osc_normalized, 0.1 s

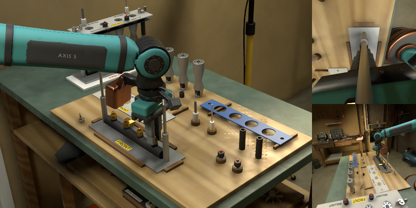R 658 -130 921, 0 0 -100, -89 -45 0, 16. Camera 218 -1101 1608, 37 79 -48, 89 -44 -5

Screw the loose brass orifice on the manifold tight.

[-0.003, -0.002, -0.001, 0.004, 0.003, -0.281, 0.81]
